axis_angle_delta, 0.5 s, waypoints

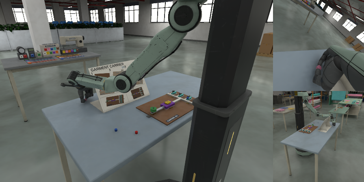R 732 171 854, 3 -3 -100, 63 -78 4, 4, tips 23 38 128, 25 71 130, 8 52 84, -13 49 75. Base. Camera -301 604 1387, 68 -62 -40, -67 -74 0

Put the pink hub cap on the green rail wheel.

position: -7.7 7.2 3.9; rotation: -0.35 -0.38 0.85 0.1; gripper: 0.1; thumb: 0.0 0.2 0.0; index: 0.0 -0.3 -0.1; middle: 0.0 0.1 -0.5; ring: 0.0 0.1 -0.5
base: 0.0 0.0 0.0
